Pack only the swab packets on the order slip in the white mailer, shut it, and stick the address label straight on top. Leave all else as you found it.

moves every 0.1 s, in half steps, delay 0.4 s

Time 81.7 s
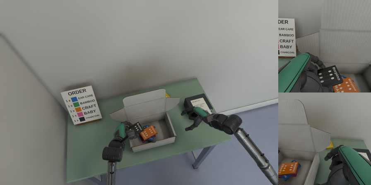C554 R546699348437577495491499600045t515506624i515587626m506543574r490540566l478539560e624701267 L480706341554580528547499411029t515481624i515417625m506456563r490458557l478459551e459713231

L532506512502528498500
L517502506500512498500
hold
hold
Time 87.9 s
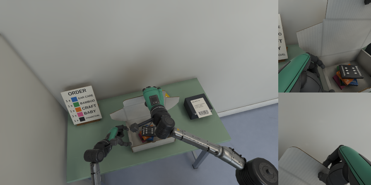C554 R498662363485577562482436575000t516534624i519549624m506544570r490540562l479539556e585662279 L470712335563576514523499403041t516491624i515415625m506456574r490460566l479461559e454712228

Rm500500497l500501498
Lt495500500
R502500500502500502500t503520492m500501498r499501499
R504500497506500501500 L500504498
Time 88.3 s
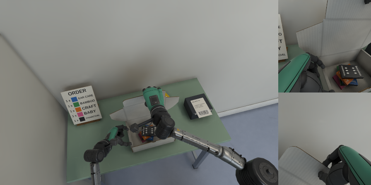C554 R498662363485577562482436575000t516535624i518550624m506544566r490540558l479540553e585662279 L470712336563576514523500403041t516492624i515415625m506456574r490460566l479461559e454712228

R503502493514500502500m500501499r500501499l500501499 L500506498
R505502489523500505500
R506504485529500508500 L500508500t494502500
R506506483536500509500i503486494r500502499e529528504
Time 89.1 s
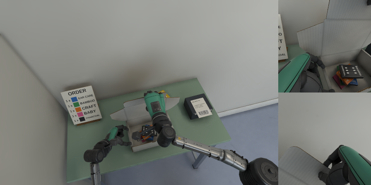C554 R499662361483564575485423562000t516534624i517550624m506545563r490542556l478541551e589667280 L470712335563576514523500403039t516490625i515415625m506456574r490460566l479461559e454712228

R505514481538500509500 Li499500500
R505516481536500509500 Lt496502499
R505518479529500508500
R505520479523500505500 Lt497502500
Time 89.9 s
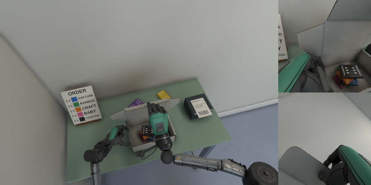C554 R501666352478519596496402518000t516534624i517551625m506545563r490543556l478541551e595679279 L470712336563576514523500403041t514491624i515415625m506456574r490460566l479461559e454712228

R500538500502500502500t502515494i503482492e495516495 L502506500
R499542504506500501500
R497540508510500503500 Lt499503500
R495538509512500502500t502513495i503480490 Lt500503500i500501500
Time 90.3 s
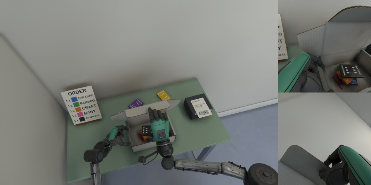C554 R502671349478515596496401514000t516539622i517552625m506545563r490543556l478541551e596682279 L470712335563576514523500403040t514491624i515415625m506456574r490460566l479461559e454712228

R495530509510500503500i502481491
R497522507506500501500 Lt501502501
R499514504
hold
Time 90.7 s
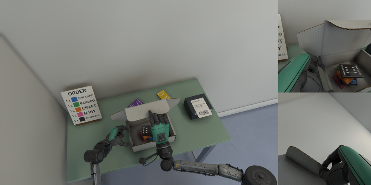C554 R502678349478508597498400508000t517540622i518552625m506545563r490543556l478541551e595685277 L470712335563576515523500403041t515491624i515415625m506456574r490460566l479461559e454712228

Lt501502500
hold
R496504503t501512495i501487494
R496500503496500499500t500504499i500495499 Lt499500500i501503500
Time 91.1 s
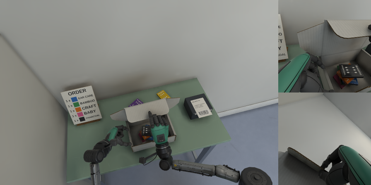C554 R502681350478503597500400503000t517538623i518551625m506545563r490543556l478541551e592687276 L470713335563576514523500403040t516491625i515415625m506456574r490460566l479461559e454712228

R496494503493500497500t500499500i500501500 Lt499494500i501508500m500500498r500499498l500499498
R498484502490498497500t500499500i500501500 Lt499493500i501509500m500500497r500500497l501500497
R498474502485498496500t500498500i500501499 Li500505500m500500497r500500497l501500497
R498470502481500497500t500497500i500501499 Lt499495499i500499500m500500497r500500497l500500498
R500468502481500497500t500494500i500506499m500500502r500499501l500499501e513476508 Lt500498499i500497500m500500497l500499498
R500466498481500495500t499488501i498514499m500499505r500499502l501497503 L502500502i500496500r500499499
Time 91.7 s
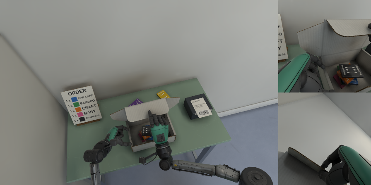C554 R502680350478505597499400505000t517537623i518553626m506545563r490543556l478541551e593687277 L470713335563576514522500403039t516491625i515418625m506456573r490460565l479461559e454712228

R503462492481500495500t499483501i498522499m500498507r500498506l501498505 L500490500t499501500i499495500m501500500l500499500
R507462481479500497500t499485501i498519500m500499507r500499504 L494470499500496500500m500500506r500500502l500500502
R512462472478500499500t499492500i499509500m500500506r500499507 L482450501502492500500t500504500i500496500
R522462471473500506500i499501501l500500502 L460436504504486497500t500503500
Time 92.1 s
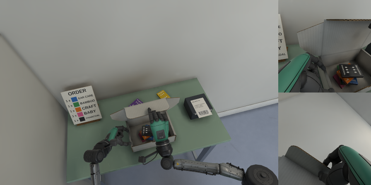C554 R501674350477517596496401517002t517534623i518557625m506545563r490543556l478541551e596683278 L470713335563576514522500403033t516487624i516423625m506456569r490460561l479460555e454712228

R531466479465498513500t500499500r500499503e527486504 L441430509505478493500r500500502l500500502
R542476498457498522500m500500501r500500502l500500502e531490504 L428428518507468489500
R549486517449498527500i500499500l500500502e531498502 L426430531506464487500r500500502l500500502
R558500536448498530500e536504499 L436434546506464487500r500500502
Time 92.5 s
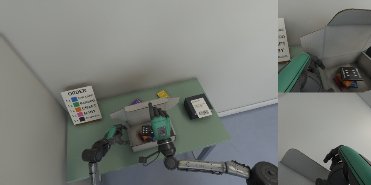C554 R503667346478533592494405532029t515517624i516579625m506543572r490541562l479539556e600679279 L468707336563576517525500403037t515489624i515417625m506457573r490459563l479460556e453710229

R568510549448498532500l500500501e544506496 L452440557506466487500l500501501
R579522559448496532500e551508491 L471458553505476489500
R586532564448494532500e555510488 L487474538503486493500
R585538569450492531500e551510489 L495488521
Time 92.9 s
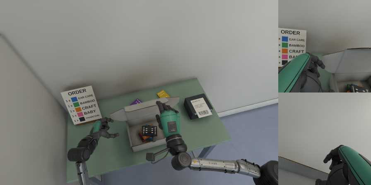C554 R511662345470556577507420560030t515516624i515578625m506544574r491541566l479539558e606678280 L454691340563571533546502411040t515491624i515415625m506456574r490459565l479460558e450704232

R579542570452490533500e539510490
R566542569456492535500e521508493
R554542567461492536500e504504497
R536534551472494528500
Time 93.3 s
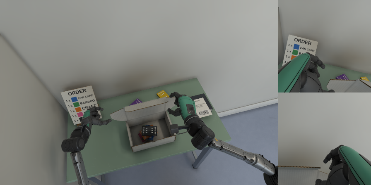C554 R527667356452572551520453586029t515516624i515577625m506544574r491541566l478539559e617679278 L446681351561564547561500421040t515491624i515415625m506456574r490460566l478461560e451697240

R519522536482498519500
R507512517491500509500
hold
R500498498500500500500
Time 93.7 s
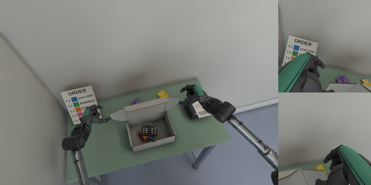C554 R541677370431569523521489597029t515516624i515577625m506544574r491541566l478539559e622681277 L446681352560564547562500421040t515491624i515415625m506456574r490460566l478461560e451697240

R500498498
hold
Rt500503500i500497500 Lt500497500i500503500
R496502501t500505500i500495500 L502502502t500495500i500505500
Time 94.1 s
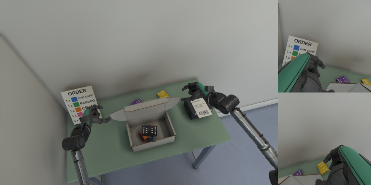C554 R543680375425564516521499598029t515516624i515577625m506544574r491541566l478539559e620681277 L446681352560564547562500421040t515491624i515415625m506456574r490460566l478461560e451697240

R492506503i500495500 L505504503t500495500i500505500
R488510504t500504500i500495500 L511510505500498498500t500496500i500505500
R482514505500498500500t500504500i500495500 L515514506t500497500i500505500
R478520501i500495500 L521518507t500497500i500505500
R475522497t500504500i500495500 L523520507t500496500i500505500
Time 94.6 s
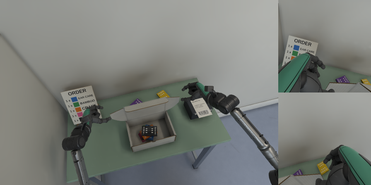C554 R543680375425564516520499598026t515518624i515575625m506544574r491541566l478539559e620681277 L446681352560564547562500421037t515489624i515418625m506456574r490460566l478461560e452697240

R475520494t500504500i500495500 L523520505t500496500i500505500
R479518493t500504500i500495500 L523518505t500496500i500504500
R483514494t499504500i500495500 L519514503t500496500i500504500
R488508498t499504500i500494500 L512508502t500496500i500504500
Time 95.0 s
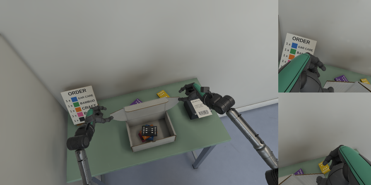C554 R540683376425564515520499598018t515523624i515569625m506544574r491541566l478539559e617682278 L449684354560564548562500422029t515484624i515424625m506456574r490460566l478461560e453699240

R494504499t500504500i501494500 Lt500496500i500504500
R500500498t500504500i501494500 Lt500496500i500505500
Rt500504500i501494500 L500500498t500496500i500505500
Rt500504500i500494500 Lt500496500i500505500
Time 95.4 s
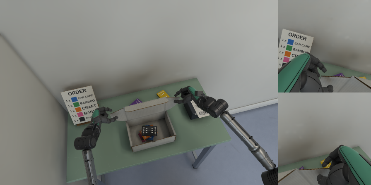C554 R535687375425564515520499598011t515528624i515563626m506544574r491541566l478539559e615684278 L454688355560564548562500422022t515480624i515429625m506456574r490460566l478461560e455701240

Rt500505500i500495499 Lt500496500i500505500
R502500498t500505500 Lt500496500i500505500
R501500496t500501500 Lt499496500i500505500
R501500496t501507497i502492497m500500499r500500499 Lt499496500i500505500
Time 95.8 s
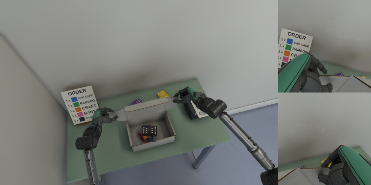C554 R534688375425564516520499598002t515533624i516556626m506544574r491541566l478539559e614684278 L455689355560564548562500422014t515475624i516435625m506456574r490460566l478461560e455702240

R501500496t501514495i503484494m500500497r499500497l501501498 Lt500496500i501505500
Rt502519492i504480491 Lt500496500i501506500
Rt502518493m500500497r500500497l501501497 Lt500496500i501506500
Rm500500497r500500497 L502498498t500496500
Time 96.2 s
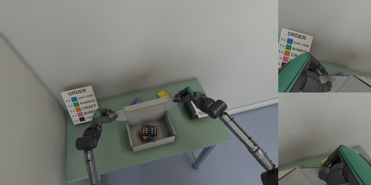C554 R534688374425564516520499598000t515536625i516553626m506544574r491541566l478539559e615684277 L454689355560564548562500422007t515470624i516441626m506456574r490460566l478461560e455702240

R500498498t503518493m500500497l500500498 L501500496t500496500
Rm500500497r500500497l500500498 L501500494t501497499i501504499
Lt502489496i502511496m500500498r500500498l501500498
Rm500500497r500501497l500501498 Lt502482493i503518492m500500497r500500497
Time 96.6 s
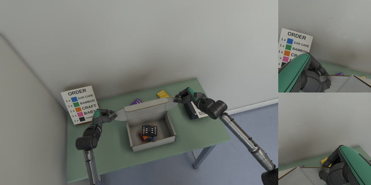C554 R534688374425564515520499598000t515537624i517550625m506544571r490541563l479540557e615685277 L454689355560564548562500422000t515466624i517447626m506456574r490460566l478461560e455702240

Lt502480492i503520491m500500497l501500497
Rm500500497r500501497l500501498 Lm500500497r500500497
Lt503484494i503516493m500500497r500500497l501500497
Lt502490497i502510496m500500497
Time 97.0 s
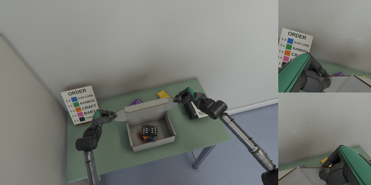C554 R534688374425564515520499598000t515537624i517550625m506544567r490541560l479540554e615685277 L455689354560564548562500422000t515464624i518450625m506456574r490460566l479461559e455702239

Rm500501499r500501499l500501499 Lt502492497i501508497m500500497r499500497l500500498
Lm500500497l500500498
Lt502492498m500500497r500499497
R502496500 Lm500500497l500499498
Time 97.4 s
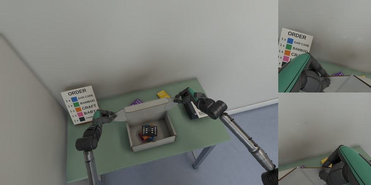C554 R534688374425564515520499598000t515537624i517550625m506544564r490542557l478541552e615685277 L455689354560564548562500422000t514463624i517451625m506456570r491460562l479461556e455702239

hold
Lm500499498r499499498
hold
Lt502491497r499499499l500499499
R500500498500504500500 L502498498502496500500
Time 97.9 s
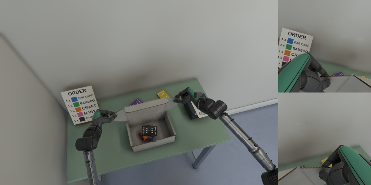C554 R534688374425564515519499598000t515537624i517550625m506545563r490542556l478542551e615685277 L455689354560564548562500422000t515464624i517450625m506456565r490459558l479461553e455702239

R501500496500508502500 L501498496502492500500
R501500494501516504500 L501500494502484498500
R501500494503526506500 L501502494503474495500
R501500492503532506500t504519493i503482492 L503502492505468493500
R500500488503534508500e497516494 L504502487507466493500
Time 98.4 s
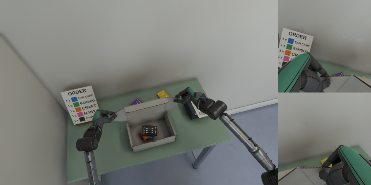C554 R534688374425564517521499598000t515538624i517550625m506545563r490542556l478542551e615685277 L455689354559564549564500423000t515463624i517450625m506455563r490458556l478459551e455703239

R500500486505536509500e495518495 L504502487509464493500t503488496i502510496r500499500l500499500
R500502484506536511500 L506502487509464493500t504486495i502512495
R500502484506536511500 L508502485509464493500t505485495i502512495
R499500482507538509500t506519493 L510502482509462495500t505484495i502513495e531526490
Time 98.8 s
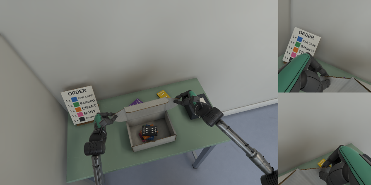C554 R535688373427560532540499592000t514537624i518550625m506545563r490542556l478542551e616688276 L455689353551560562577500437000t514464624i517450625m506455563r490458556l478459551e457707237

R497498480507538507500 L512502482510462497500t506482494i503515494
R495500479507538505500 L512502484508462497500t507480493i503517493
R491500479505538503500 L514502486506462497500t507479492
R489500479503536504500 L518502487504464497500i503516493e532504510
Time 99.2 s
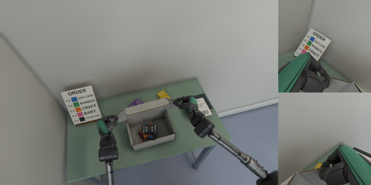C554 R535688370434553553563500578000t514537624i518550625m506545563r490542556l478542551e613693275 L456689351535553577591500459000t513464624i517451625m506455563r490457556l478458551e464714234

R487500478502530502500 L520500487502470500500e512496510
R484498476502520500500 L524498486500480500500e503494508
R478498477498506498500t507520492 L527500488496494501500e503498506
R475496477493492495500 L531498492490508503500t507478492
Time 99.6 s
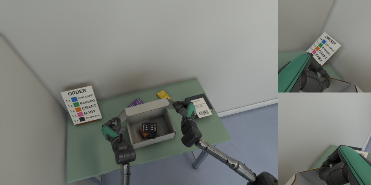C554 R534688366449548571581500558000t514537624i518550625m506545563r490542556l478542551e605696274 L459689347513548587599499485000t513465624i518452625m506455563r490457556l478458551e472718234

R471498482491480491500 L534498497488520504500
R472496486489474492500t505517493i502481491e507488505 L533496501486526502500
R474496490489476493500e507488505 L527496504488524502500
R479498493493482495500 L521496503492518501500t502479492
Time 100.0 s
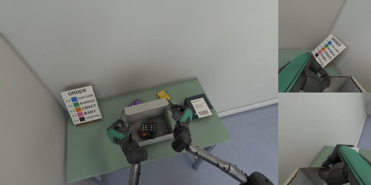C554 R530688361457549576587500549000t516538624i518550625m506545563r490542556l478542551e598695274 L464689345504549587600500496000t515463624i517452625m506455563r490457556l478458551e473718235

R485498496495488497500t504519492i503483492 L514500502494512501500
hold
Rt501518493
R496498499 Lt499480492
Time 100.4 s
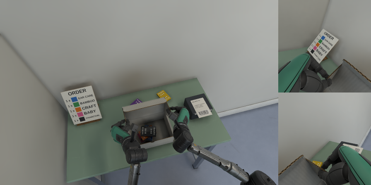C554 R525688358449557564578500562000t518537624i517550625m506545563r490542556l478542551e599694274 L470689345516557580598500480000t518464625i517451625m506455563r490457556l478458551e473716236

hold
R495500495502498502500 L506504499502502500500
R494504489505496503500 L507508493504504499500
R495510482508494503500t499517493i504480491 L508514485508506501500
R498518474513494504500 L509522477512506502500
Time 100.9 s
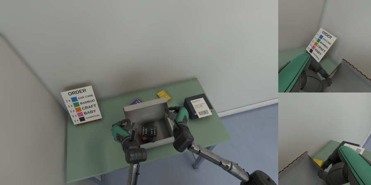C554 R524688358448559562577499564000t519538624i517552626m506545563r490542556l478542551e599693275 L471689345518559579597501478000t519464624i517450625m506455563r490457556l478458551e472716237

R499526468517492506500 L510528472517508504500
R499532466519490505500 L512534470519508503500t498479492i503518492
R499536468519490503500 L510538472519508503500
R502540471517490504500e540528480 L508540475517510506500e486526431
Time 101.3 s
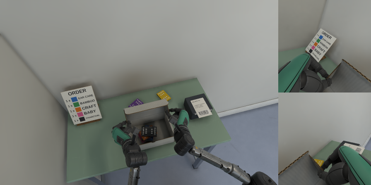C554 R525689356447555564576497565000t519538624i516552626m506545563r490542556l478542551e601695274 L471690343518555581597503476000t518464624i517450625m506455563r490457556l478458551e472718234

R500544474517490504500t498517494i504479491e539526478 L509544477517510506500e484522432
R501548478519490503500e535526477 L507546481517508506500e491518435
R501550482519490503500e531524475 L506548485517508506500
R500552486517490504500e527522476 L505548489519508505500
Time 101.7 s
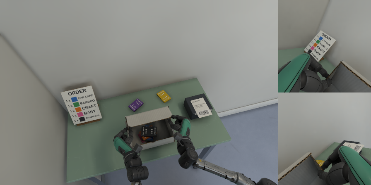C554 R526695349443544569573489567000t519538624i516553626m506545563r490542556l478542551e608703269 L473696336520544588596510473000t517464624i518450625m506455563r490457556l478458551e470725220

R498552488516490502500 L503548492517508506500
R499548492514490502500 L503544493515508506500
R497540494510492503500 L504534497511508505500
R495530497506494501500 L504524499507506503500
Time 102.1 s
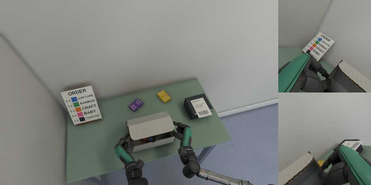C554 R527702345438532572570480569000t518537624i516553626m506545563r490542556l478542551e616708265 L473704331522533592594519471000t516465624i518449626m506455563r490457556l478458551e469730206

R494516499 L502510502
R494500501493498497500 L503496504496502499500
R493484505488500498500t499518493i504478490 L503480508489500495500
R493472507484500498500e492484517 L503468510485498494500
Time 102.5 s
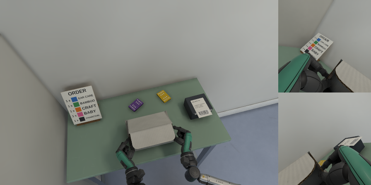C554 R528709343435523573568474569000t517536624i516553626m506545563r490542556l478542551e619712260 L474711330525524594592526469000t516465625i518449626m506455563r490457556l478458551e472732197

R491466509481502497500e487480522 L504462512481498495500
R492464511479502497500e481480521 L502462514481498495500
R491468509482502499500e482482517 L502468512483498494500
R493478507488500500500 L503476508487500496500
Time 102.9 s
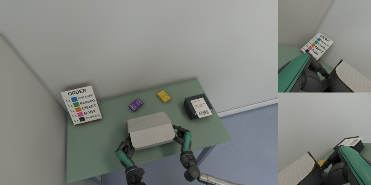C554 R528707344436526573569477569000t517537624i517553626m506545563r490542556l478542551e619712261 L474709330524526593593523470000t516465625i518449626m506455563r490457556l478458551e472732198

R494486503494500499500 L505486505
L505494503498502498500
R496498499t497517493i504478490
L502498500
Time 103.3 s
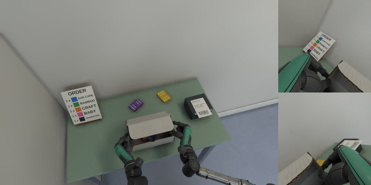C554 R527701346440536571571485569000t517537624i517553626m506545563r490542556l478542551e615708265 L473702333522537591595515471000t516464624i518448626m506455563r490457556l478458551e469729208

hold
Rt498508497i502488496 Lt500490496i501511496
Rt500499500i500499500 Lt501500500i500499500
Ri500501500 Lt500501500
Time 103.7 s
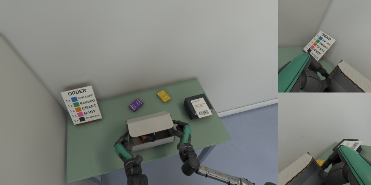C554 R527700347440538571572485568000t517538624i516553626m506545563r490542556l478542551e614707266 L473701333522538590595514471000t517464624i518448626m506455563r490457556l478458551e469729210

Rt500498500i500501500 Lt499502500i500499500
Rt500498500i500502500 Lt499502500i500499500
Rt500498500i500504500 Lt499503500i500499500
Rt498491500i498514500m500499504r500500503l501498502 Lt499507500i498487500m500501504r500501502l501502502
